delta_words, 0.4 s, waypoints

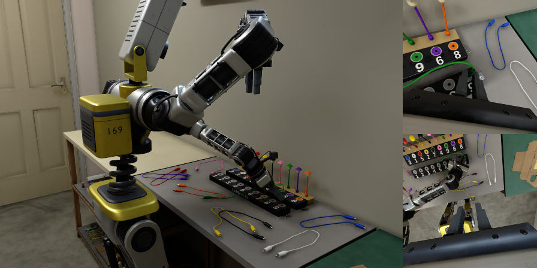R 161 171 1139, 0 100 0, 55 0 -84, 25. L 286 579 1228, 66 75 -2, -2 -1 -100, 11. Base. Camera 643, 0 27 96, 100 1 0

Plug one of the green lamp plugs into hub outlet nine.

R right 0 L down 5 away 1 tipaway 0 close 11
